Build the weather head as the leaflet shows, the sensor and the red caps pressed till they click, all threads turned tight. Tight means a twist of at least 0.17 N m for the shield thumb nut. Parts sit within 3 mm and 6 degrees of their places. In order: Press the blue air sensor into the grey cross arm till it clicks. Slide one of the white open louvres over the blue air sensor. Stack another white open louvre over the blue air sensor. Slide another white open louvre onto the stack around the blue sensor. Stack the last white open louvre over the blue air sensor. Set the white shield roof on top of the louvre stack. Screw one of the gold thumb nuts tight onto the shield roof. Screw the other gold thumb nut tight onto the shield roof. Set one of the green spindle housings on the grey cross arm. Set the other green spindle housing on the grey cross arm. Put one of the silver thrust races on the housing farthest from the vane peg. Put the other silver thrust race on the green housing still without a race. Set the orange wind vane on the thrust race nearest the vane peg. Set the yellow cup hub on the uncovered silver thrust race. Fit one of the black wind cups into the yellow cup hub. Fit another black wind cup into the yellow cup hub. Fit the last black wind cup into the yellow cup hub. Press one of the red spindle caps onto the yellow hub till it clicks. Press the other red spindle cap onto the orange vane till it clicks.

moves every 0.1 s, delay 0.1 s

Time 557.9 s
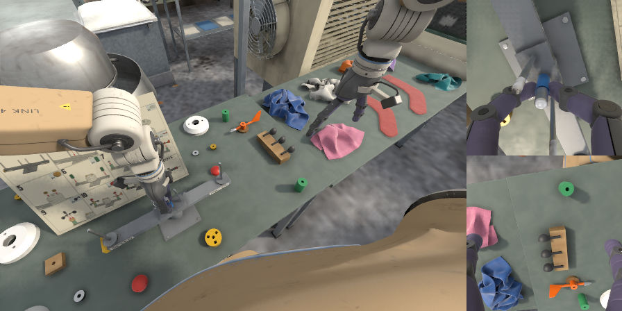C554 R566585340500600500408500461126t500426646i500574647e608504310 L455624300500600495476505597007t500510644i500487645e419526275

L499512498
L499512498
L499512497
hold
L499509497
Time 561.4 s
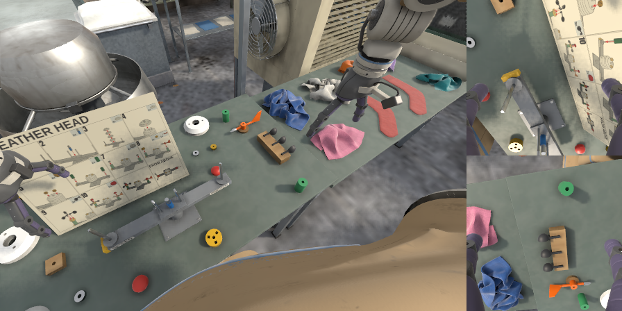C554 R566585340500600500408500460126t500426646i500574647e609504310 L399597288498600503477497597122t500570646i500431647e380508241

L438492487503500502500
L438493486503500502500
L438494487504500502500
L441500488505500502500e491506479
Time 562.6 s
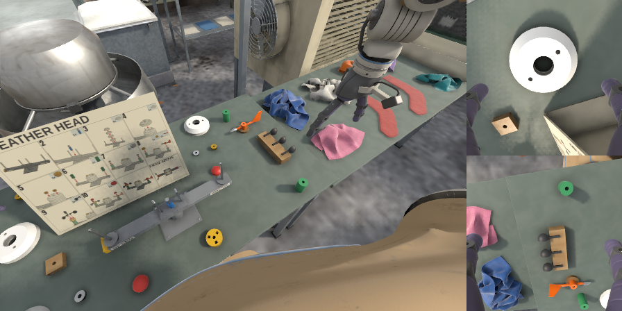C554 R566585340500600500408500460126t500426646i500574647e609504310 L343626276500600501477499597122t500570646i500431647e370532232

L497510499
hold
hold
hold
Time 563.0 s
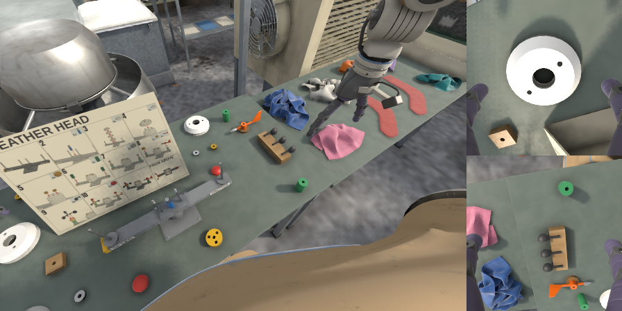C554 R566585340500600500408500461126t500426646i500574647e609504310 L341630275500600500477500597122t500570646i500431647e371537235

hold
hold
L503498499
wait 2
L502499499
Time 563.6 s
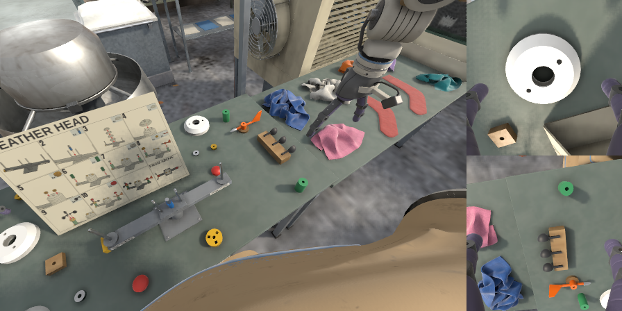C554 R566585340500600500408500461126t500426646i500574647e609504310 L342630276500600500477500597122t500570646i500431647e371537235

hold
hold
L503511498500506500500
L504524498500511500500
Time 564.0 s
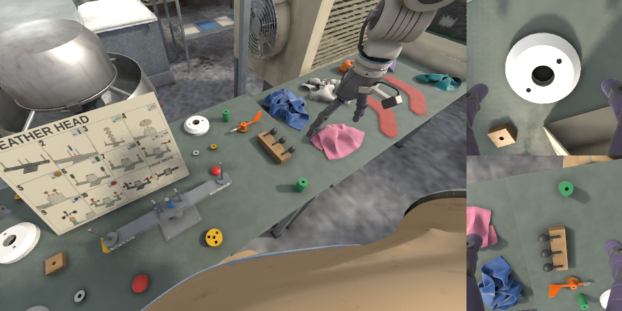C554 R566585340500600500408500461126t500426646i500574647e609504310 L342630276500600500476500597122t500570646i500431647e371537235

L503526498500509500500
L501521499
L501516499
L501511498
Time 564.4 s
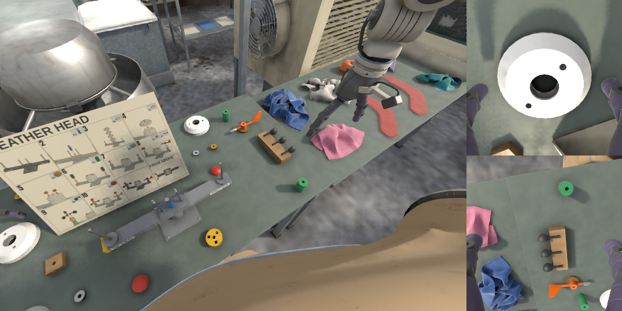C554 R566585340500600500408500461126t500426646i500574647e609504310 L343641276500600500488500599122t500570646i500431647e373543237

L501505498
hold
hold
Lt500493500i500506500
Lt500487500i500512500
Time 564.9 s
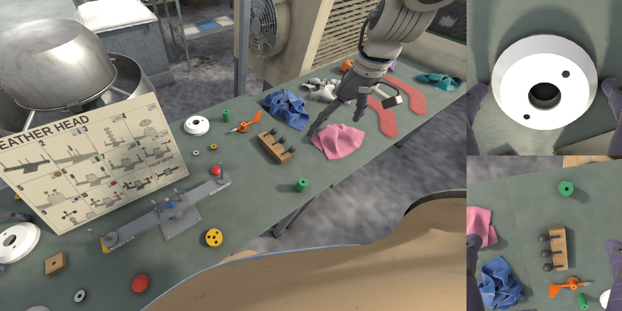C554 R566585340500600500408500461126t500426646i500574647e609504310 L343644275500600500488500599122t500570646i500431647e373545238

Li500512500
Lt500492500i500504500
Lt500503501i500502501
Lt500502501i500508501
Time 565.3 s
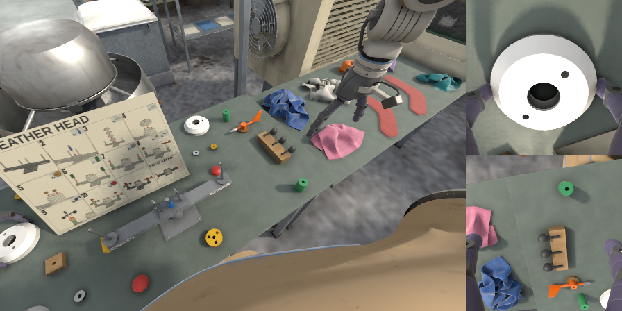C554 R566585340500600500408500461126t500426646i500574647e609504310 L343644276500600500488500599102t500559646i500440646e373545238

Lt500498502i500515502
Lt500494501i500514501
Lt500489501i500514501
L501496499t500488500
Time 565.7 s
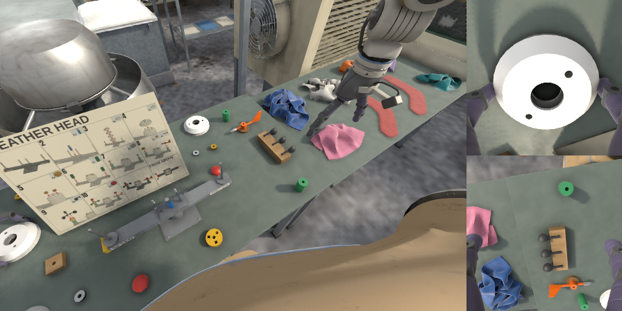C554 R566585340500600500408500461126t500426646i500574647e609504310 L343644276500600500487500599101t500562647i500445647e373545238

L501492499i500513500
L502484499
L503475498t500490501
L507460499503498501500
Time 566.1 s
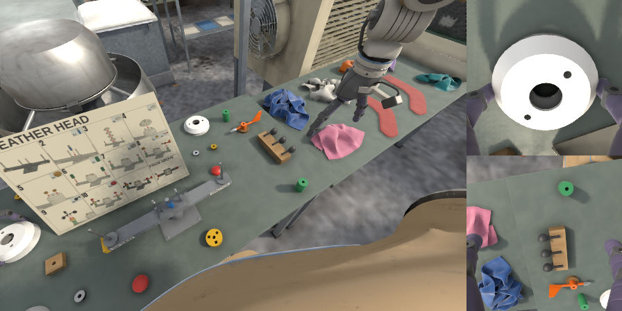C554 R566585340500600500408500461126t500426646i500574647e609504310 L343641276500600500488500599100t500560646i500444647e373543237

L511449500505497502500
L515442500506496502500
L517439501507496502500
L518437502507495502500
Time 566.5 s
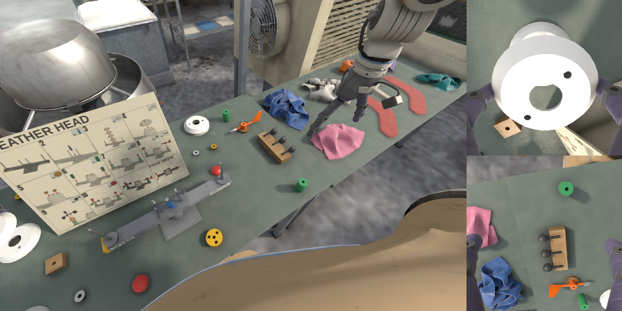C554 R566585340500600500408500460126t500426646i500574647e609504310 L347621276497600507484493598100t500560646i500444647e367531225

L518437502507495502500e500471480
L519437502507495501500e503467483
L523443502505494500500e507464491
L533459505497491497500e513464514
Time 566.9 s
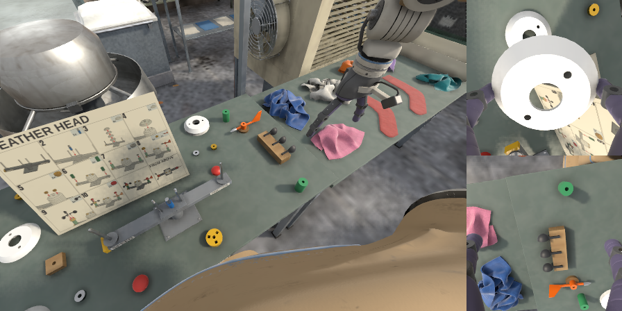C554 R566585340500600500408500461126t500426646i500574647e609504310 L354595278492598518478481596100t500560646i500444647e367519213

L544477509490487494500e520464536
L551494511487485493500e523473545
L555503511488484493500e524481544
L558510510492483495500e521490537
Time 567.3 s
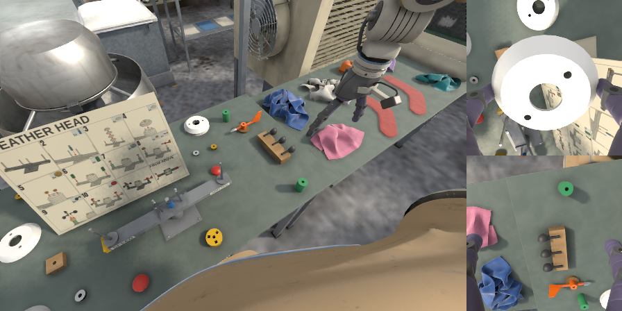C554 R566585340500600500408500461126t500426646i500574647e609504310 L371584282496600508460491591100t500560646i500444647e373505224

L560514509497482497500e516499531
L562516509499482498500e515504531
L562517510500482499500
L560516511501483499500
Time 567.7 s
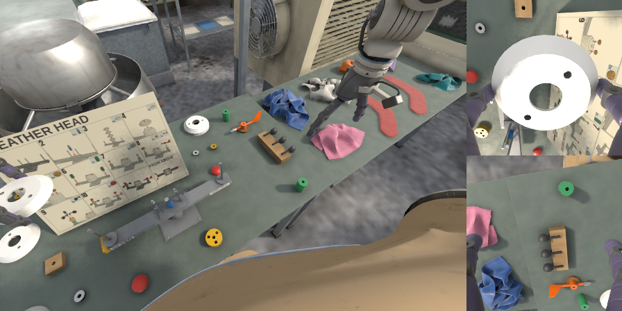C554 R566585340500600500408500461126t500426646i500574647e609504310 L396590287499600500438500578100t500560646i500444647e381503238

L562517511501482499500
L560516510500482499500
L562516510500482499500
L561516510501482499500e539512535
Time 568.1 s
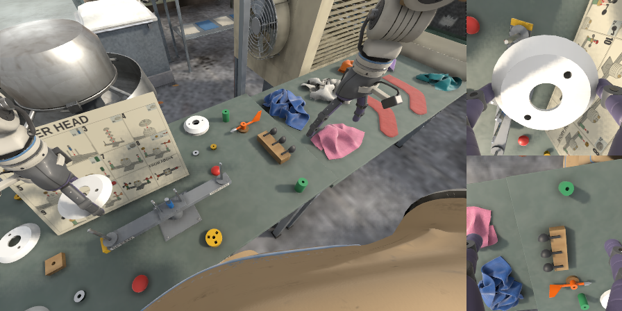C554 R566585340500600500408500461126t500426646i500574647e609504310 L422597292499600500420499560100t500560646i500444647e391507253

L558516509501482499500e540513531
L550514507500485499500e537514525
L540512506500488499500e532514519
L530511504501490499500e525511513
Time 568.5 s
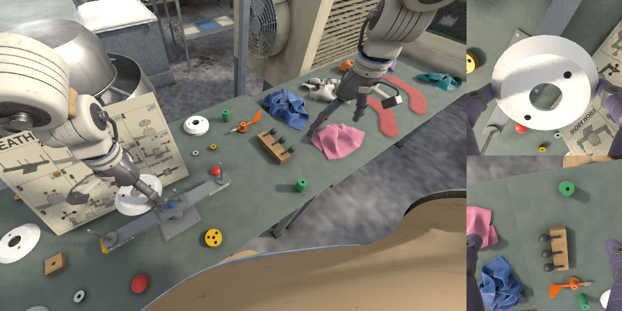C554 R566585339500600500408500461126t500426646i500574647e608504310 L446604297499600499407499538100t500560646i500444647e407512267

L519507502501494499500e516508508
L509503500501497499500
hold
L500499499
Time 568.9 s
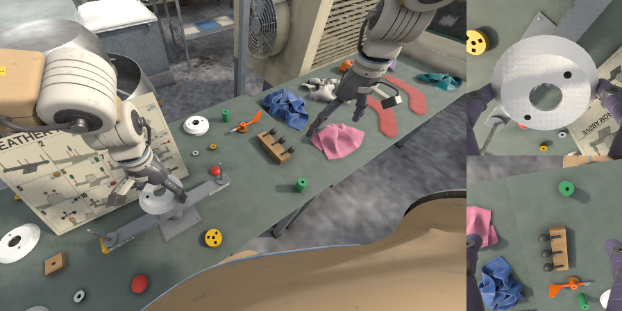C554 R566585339500600500408500460126t500426646i500574647e608503310 L456608299500600500404500528100t500560646i500444647e415516271

hold
L500499498500500500500
L499503498
L499507498500499500500
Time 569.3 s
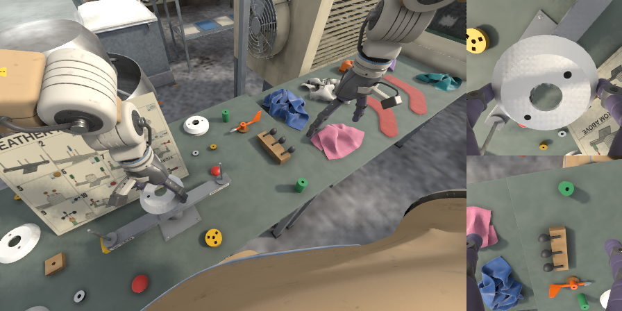C554 R566585339500600500408500460126t500426646i500574647e609504310 L456608299500600500404500528100t500560646i500444647e415516272

L499507498
L499507498
L499512498
L499519499
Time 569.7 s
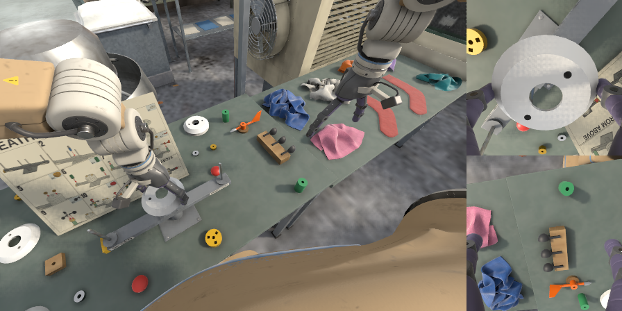C554 R566585339500600500408500461126t500426646i500574647e609504310 L456612299500600500404500527100t500560646i500444647e415518272

L499526499
L499529498
L500527498
L499521498
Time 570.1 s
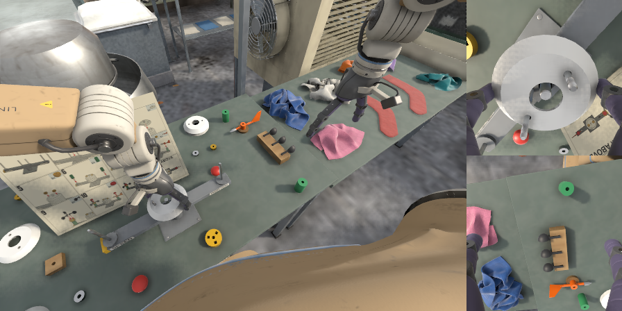C554 R566585339500600500408500461126t500426646i500574647e608504310 L456622299500600500404500527100t500560646i500444646e416526274

L500515499
L499510498
L499505498
hold
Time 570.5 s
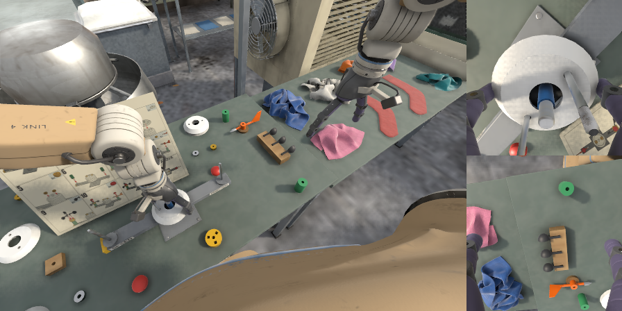C554 R566585339500600500408500460126t500426646i500574647e609504310 L456630299500600500404500527100t500561646i500444647e417532275

hold
L500498499t500495501i500507501
Lt500499500i500500501
L499498499t500502500i500498500
L499497498t500504500i500496500
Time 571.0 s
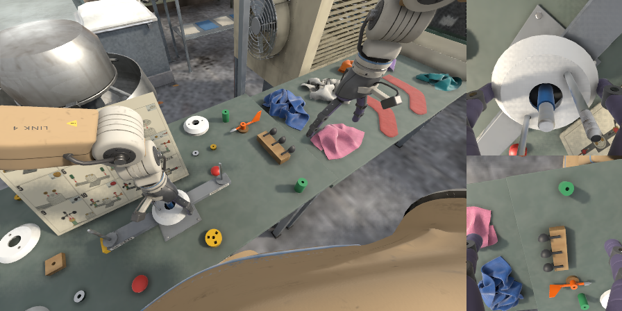C554 R566585339500600500408500461126t500426646i500574647e608504310 L456631299500600500404500527102t500561646i500442647e417532275

L500496498t500509500i500490500
L500494498t500507500i500490500
L498484498t500503500i500494500
L494472497t500499500e493478496
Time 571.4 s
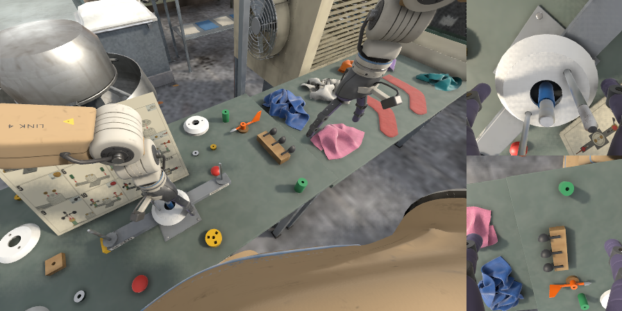C554 R566585339500600500408500460126t500426646i500574647e608504310 L456629299500600500404500527120t500570646i500433647e416531274

L481464490t500498500
L466462483
L454466478
L447472475
